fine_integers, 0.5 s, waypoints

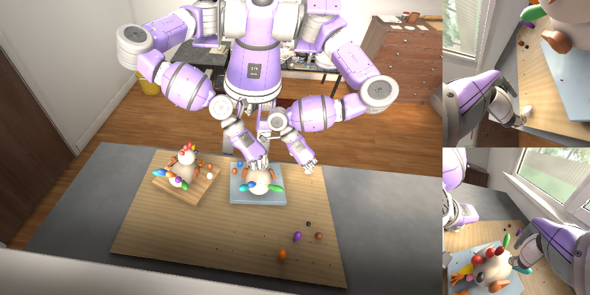R 433 36 167, -7 19 -98, 69 71 9, 10, tips 15 29 125, 15 64 125, 7 44 74, -10 41 66. L 324 227 69, -27 46 -85, -86 -51 0, 29, tips 15 -16 124, 15 -77 125, 6 -44 74, -10 -40 66. Base. Camera 911 -11 728, -69 -10 -72, -14 99 0
43310,3616,16715,-11180,-27837,-2251,978,1476,2891,12475,1513,6381,12495,661,4356,7387,-993,4058,6633,32444,22686,6906,-24115,13808,6995,2917,1494,-1621,12390,1465,-7720,12519,622,-4356,7437,-978,-4033,6568,0,0,0

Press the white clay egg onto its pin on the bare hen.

43284,3632,16644,-11177,-27824,-2243,1029,1529,2872,12476,1469,6416,12493,656,4353,7375,-992,4066,6634,32124,23601,5374,-23716,13473,7724,2875,1551,-1556,12464,1455,-7724,12516,619,-4364,7399,-976,-4034,6578,4,-14,-3
